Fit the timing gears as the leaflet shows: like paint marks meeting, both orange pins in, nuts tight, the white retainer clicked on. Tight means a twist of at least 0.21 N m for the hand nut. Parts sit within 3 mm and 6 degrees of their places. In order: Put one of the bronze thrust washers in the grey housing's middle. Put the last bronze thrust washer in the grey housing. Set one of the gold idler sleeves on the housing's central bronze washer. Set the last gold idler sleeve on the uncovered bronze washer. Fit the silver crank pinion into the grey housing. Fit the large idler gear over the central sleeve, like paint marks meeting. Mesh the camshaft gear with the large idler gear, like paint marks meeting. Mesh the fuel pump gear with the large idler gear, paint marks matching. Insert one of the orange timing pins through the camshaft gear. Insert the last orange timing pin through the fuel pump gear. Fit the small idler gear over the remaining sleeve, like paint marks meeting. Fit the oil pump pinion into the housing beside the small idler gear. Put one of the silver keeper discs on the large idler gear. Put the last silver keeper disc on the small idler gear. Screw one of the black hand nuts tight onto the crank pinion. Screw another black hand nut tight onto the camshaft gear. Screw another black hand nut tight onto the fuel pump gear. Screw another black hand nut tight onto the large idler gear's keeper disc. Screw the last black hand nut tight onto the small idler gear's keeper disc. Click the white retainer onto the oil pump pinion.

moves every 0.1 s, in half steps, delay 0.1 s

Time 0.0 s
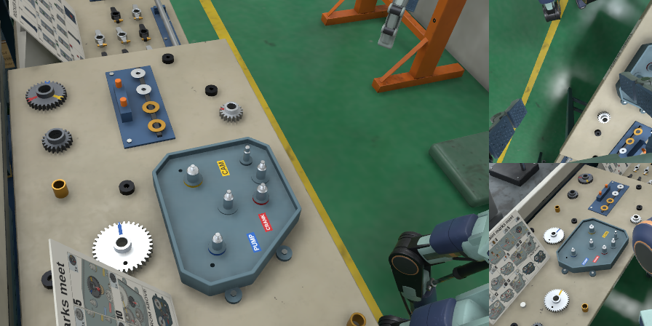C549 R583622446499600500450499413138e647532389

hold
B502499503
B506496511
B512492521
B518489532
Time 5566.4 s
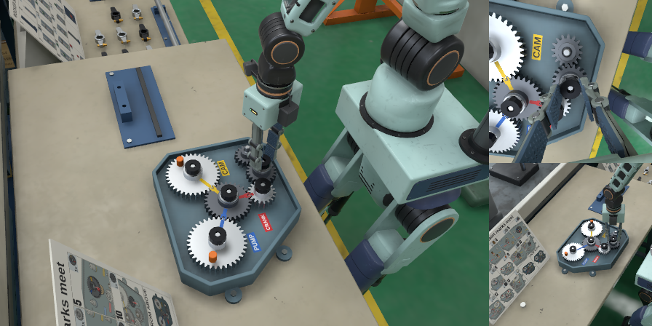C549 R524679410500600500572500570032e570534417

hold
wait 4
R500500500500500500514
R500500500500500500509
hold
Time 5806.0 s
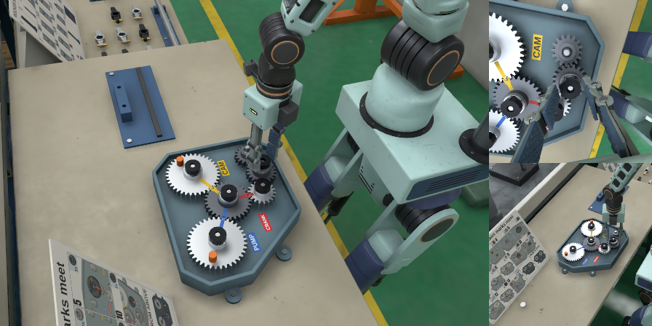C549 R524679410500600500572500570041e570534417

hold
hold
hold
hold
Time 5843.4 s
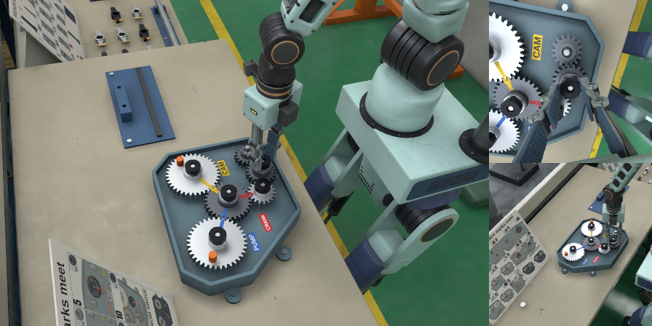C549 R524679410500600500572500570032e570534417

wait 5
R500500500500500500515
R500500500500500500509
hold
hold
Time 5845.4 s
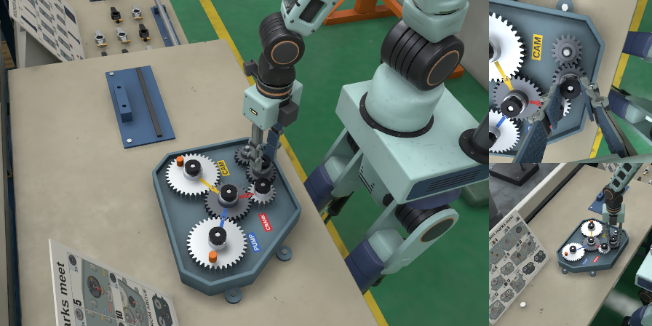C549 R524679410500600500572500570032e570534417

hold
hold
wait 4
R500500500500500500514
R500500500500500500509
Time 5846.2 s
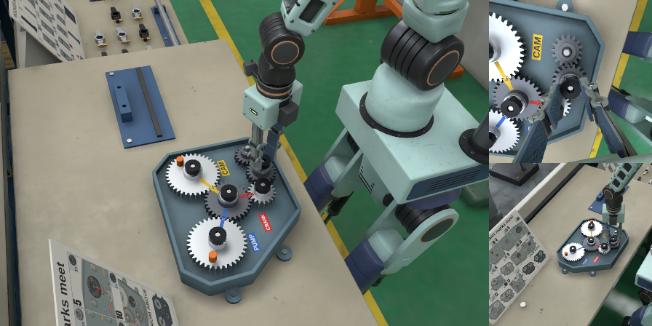C549 R524679410500600500572500570031e570534417

hold
hold
hold
hold
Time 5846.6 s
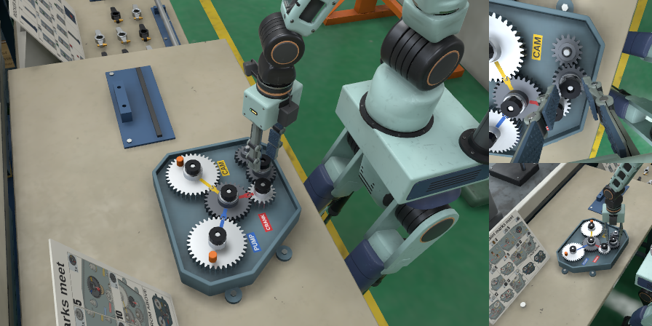C549 R524679410500600500572500570040e570534417

hold
hold
R500500500500500500478
hold
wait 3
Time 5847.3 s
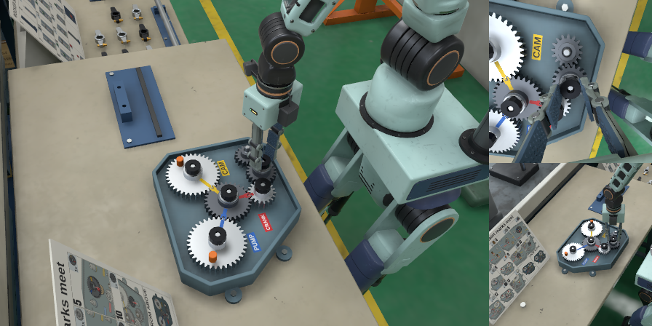C549 R524679410500600500572500570032e570534417

hold
hold
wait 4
R500500500500500500515
R500500500500500500509
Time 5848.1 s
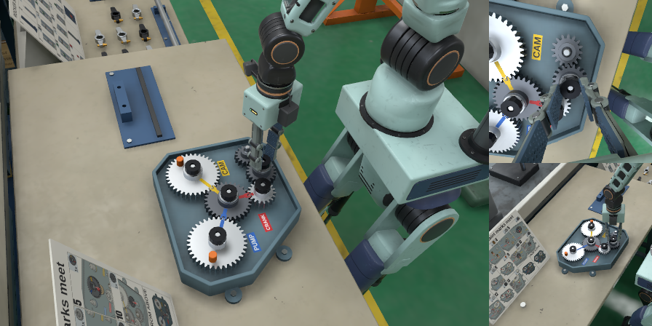C549 R524679410500600500572500570031e570534417

hold
hold
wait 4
R500500500500500500478
hold
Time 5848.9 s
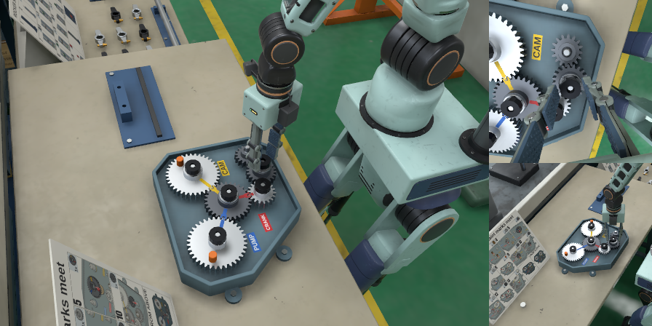C549 R524679410500600500572500570041e570534417

hold
hold
hold
hold
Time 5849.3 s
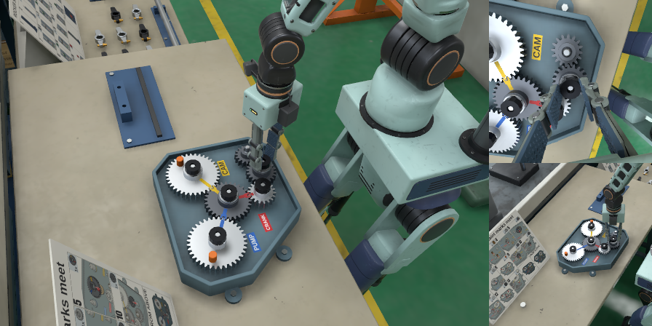C549 R524679410500600500572500570032e570534417

hold
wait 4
R500500500500500500514
R500500500500500500509
hold
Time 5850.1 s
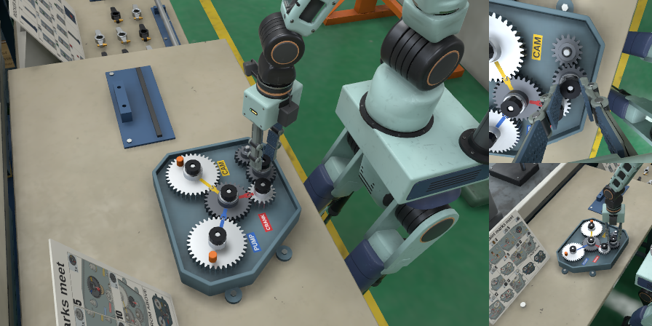C549 R524679410500600500572500570033e570534417

hold
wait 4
R500500500500500500478
hold
hold
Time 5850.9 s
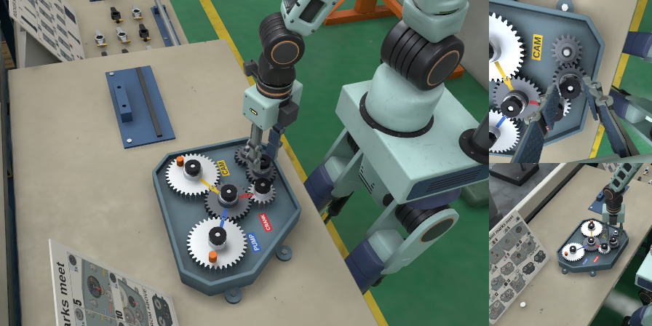C549 R524679410500600500572500570037e570534417

hold
hold
hold
hold
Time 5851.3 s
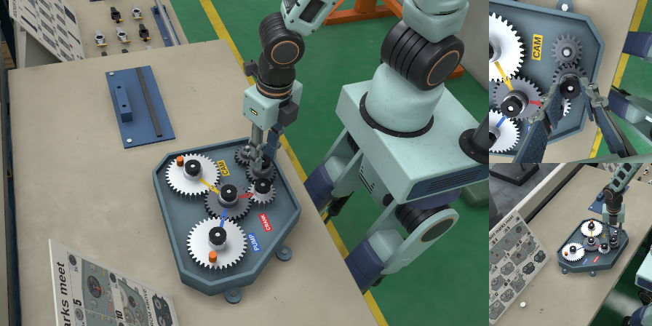C549 R524679410500600500572500570031e570534417

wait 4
R500500500500500500515
R500500500500500500509
hold
hold
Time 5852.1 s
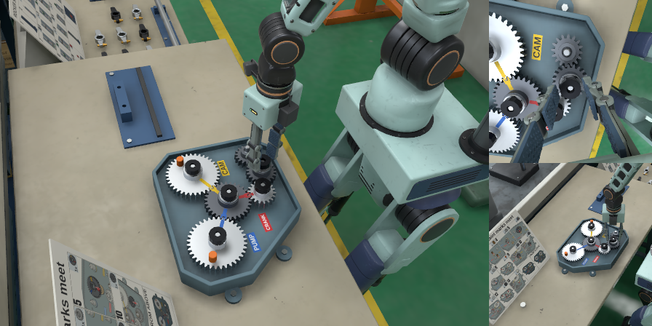C549 R524679410500600500572500570040e570534417

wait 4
R500500500500500500478
hold
hold
hold
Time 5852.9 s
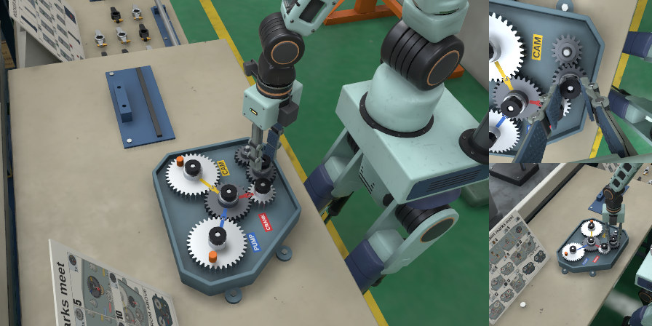C549 R524679410500600500572500570032e570534417

hold
hold
hold
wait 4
R500500500500500500514
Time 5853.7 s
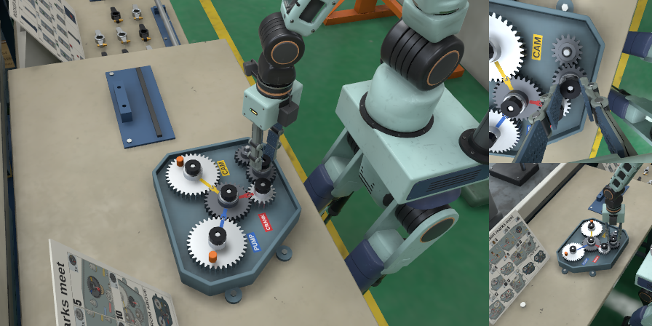C549 R524679410500600500572500570031e570534417

R500500500500500500509
hold
hold
hold
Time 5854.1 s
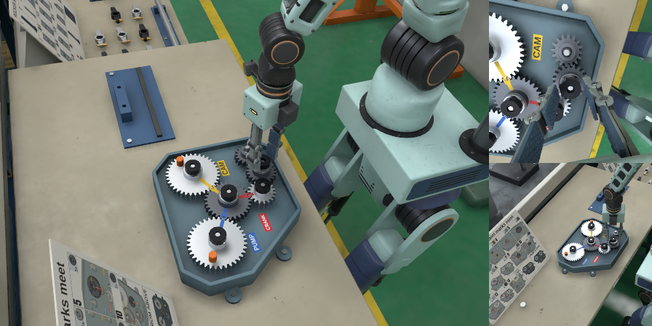C549 R524679410500600500572500570041e570534417

hold
hold
hold
R500500500500500500478
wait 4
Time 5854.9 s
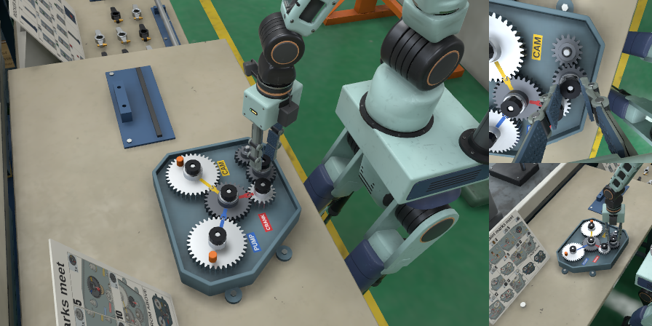C549 R524679410500600500572500570032e570534417

hold
hold
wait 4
R500500500500500500515
R500500500500500500509
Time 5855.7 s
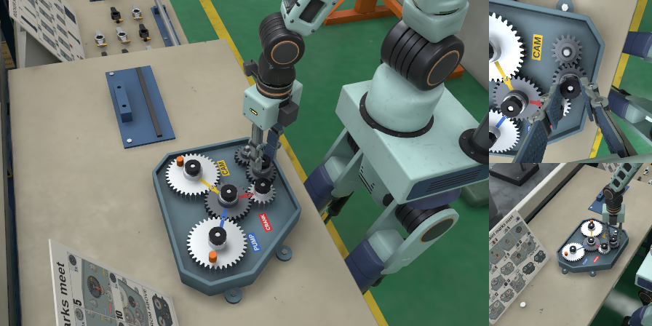C549 R524679410500600500572500570031e570534417

hold
hold
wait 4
R500500500500500500478
hold
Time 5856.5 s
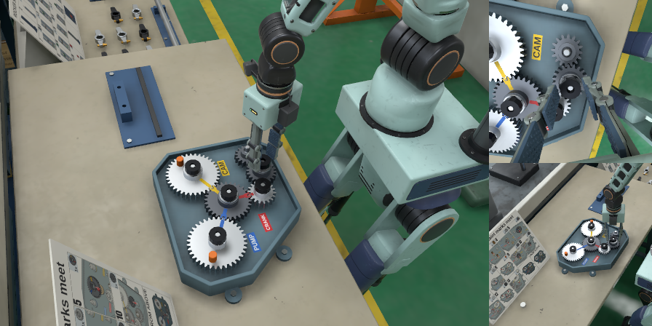C549 R524679410500600500572500570041e570534417

hold
hold
hold
hold
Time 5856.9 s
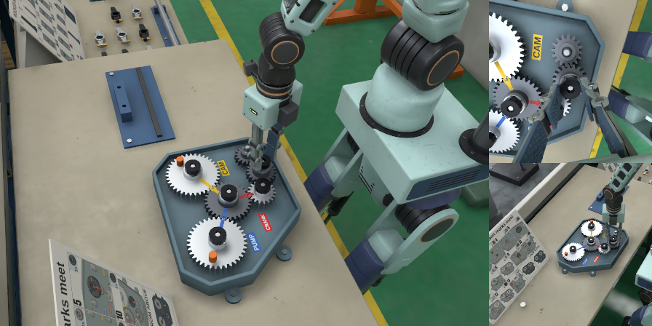C549 R524679410500600500572500570032e570534417

hold
hold
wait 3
R500500500500500500514
R500500500500500500509
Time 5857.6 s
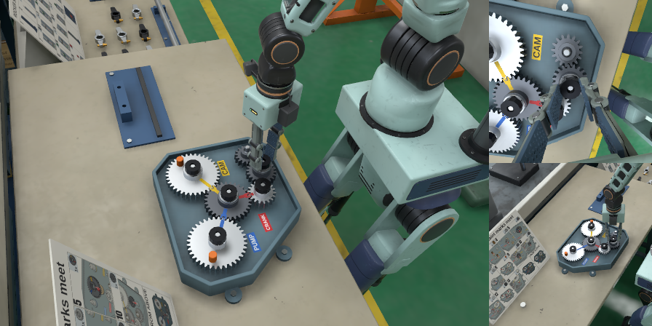C549 R524679410500600500572500570031e570534417

hold
hold
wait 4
R500500500500500500478
hold
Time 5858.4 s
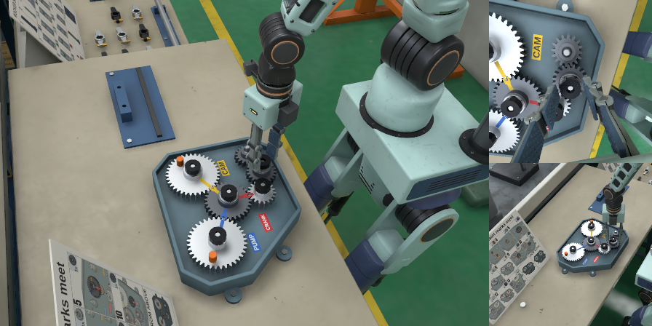C549 R524679410500600500572500570040e570534417

hold
hold
hold
hold
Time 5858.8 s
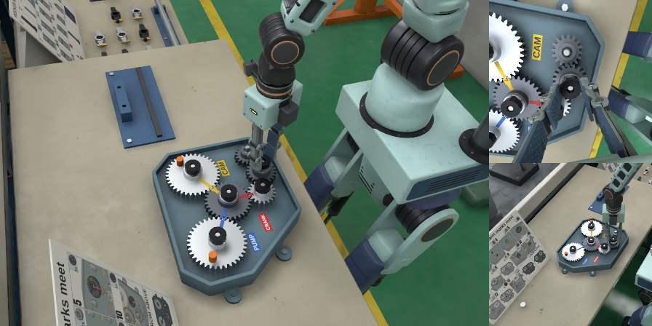C549 R524679410500600500572500570032e570534417

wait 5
R500500500500500500515
R500500500500500500509
hold
hold
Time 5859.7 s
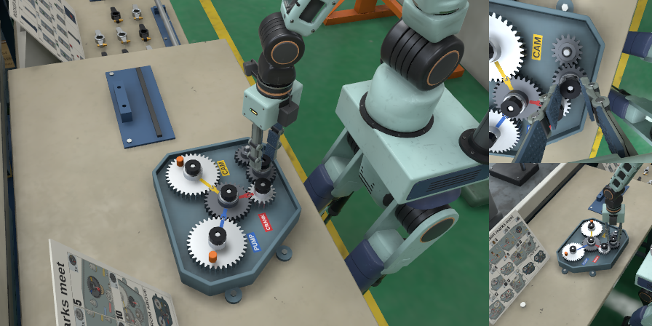C549 R524679410500600500572500570037e570534417

hold
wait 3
R500500500500500500478
hold
hold
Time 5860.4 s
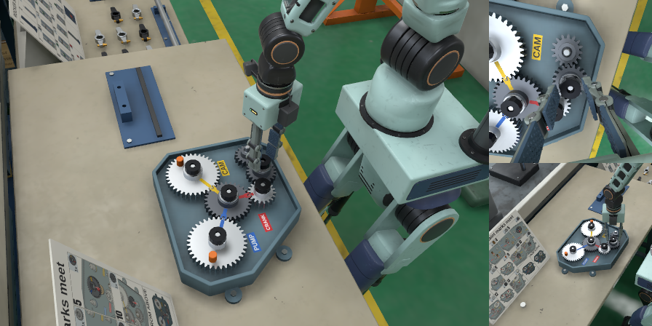C549 R524679410500600500572500570037e570534417

hold
hold
hold
hold
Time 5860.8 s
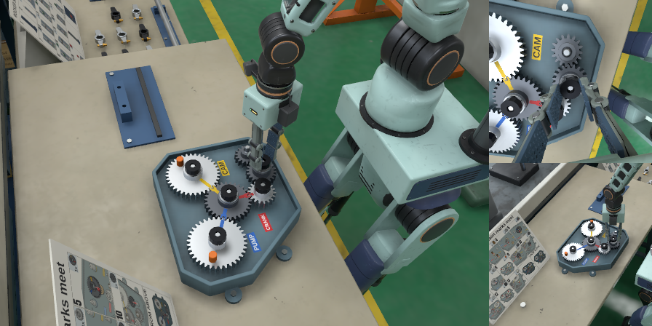C549 R524679410500600500572500570031e570534417

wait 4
R500500500500500500514
R500500500500500500509
hold
hold
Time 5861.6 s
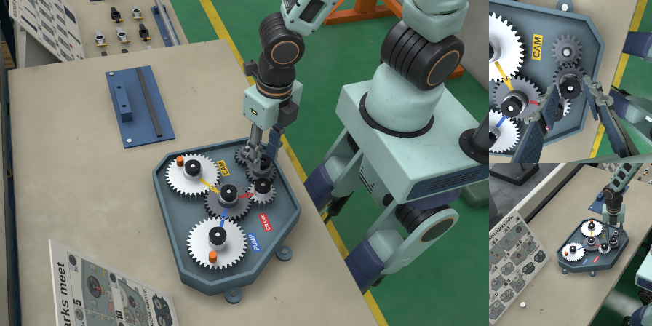C549 R524679410500600500572500570040e570534417

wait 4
R500500500500500500478
hold
hold
hold
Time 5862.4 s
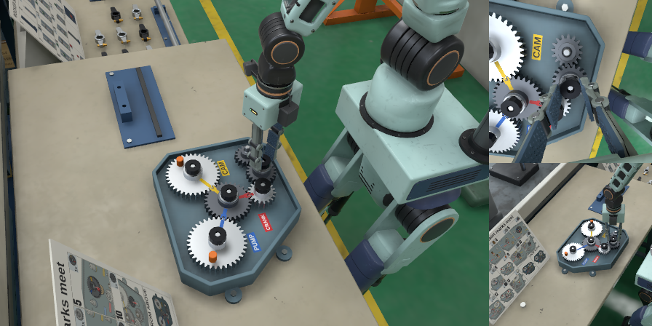C549 R524679410500600500572500570032e570534417

hold
hold
hold
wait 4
R500500500500500500514
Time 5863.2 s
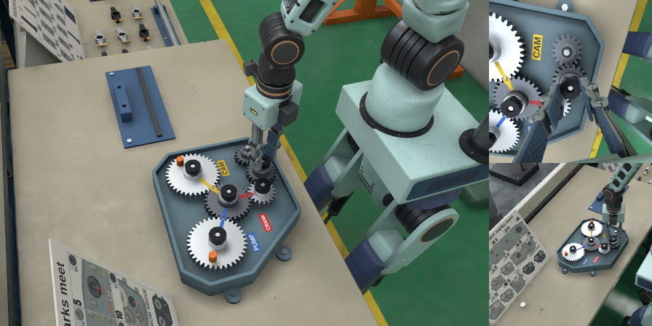C549 R524679410500600500572500570031e570534417

R500500500500500500509
hold
hold
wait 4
R500500500500500500478
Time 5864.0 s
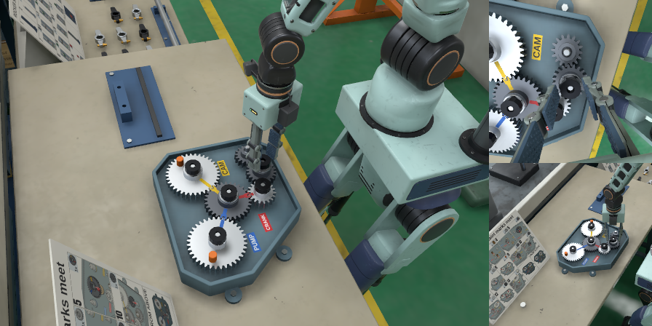C549 R524679410500600500572500570040e570534417

hold
hold
hold
hold
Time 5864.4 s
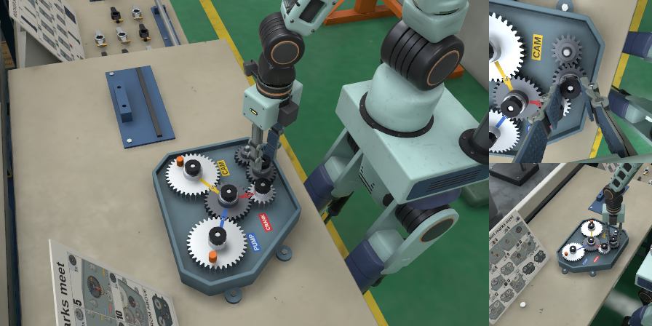C549 R524679410500600500572500570032e570534417

hold
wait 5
R500500500500500500515
R500500500500500500509
hold
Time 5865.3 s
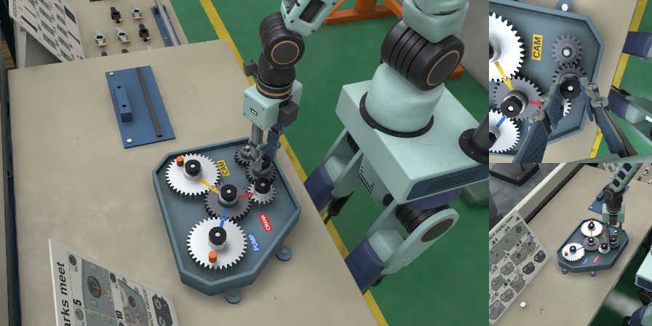C549 R524679410500600500572500570032e570534417

hold
hold
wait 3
R500500500500500500478
hold
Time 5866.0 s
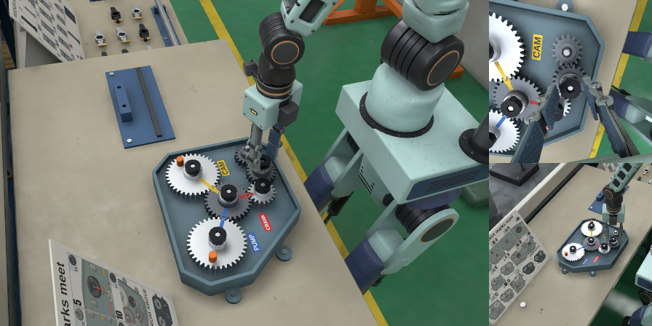C549 R524679410500600500572500570040e570534417

hold
hold
hold
hold
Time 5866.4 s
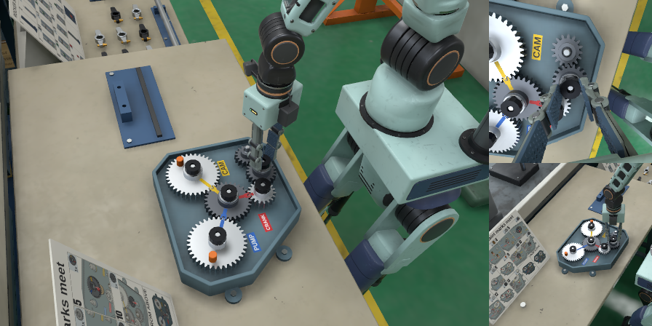C549 R524679410500600500572500570032e570534417

hold
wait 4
R500500500500500500515
R500500500500500500509
hold
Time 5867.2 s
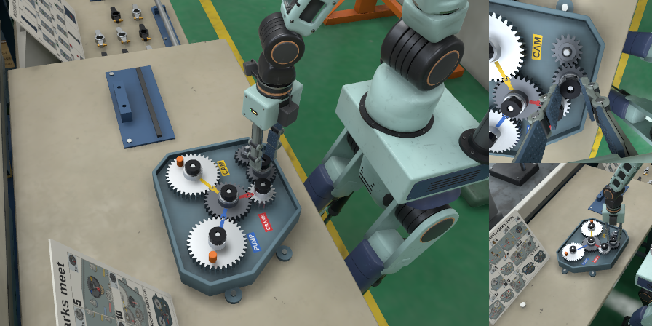C549 R524679410500600500572500570037e570534417

hold
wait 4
R500500500500500500478
hold
hold
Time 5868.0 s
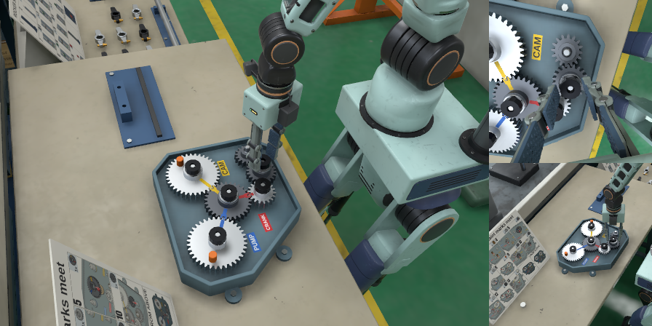C549 R524679410500600500572500570036e570534417

hold
hold
hold
hold
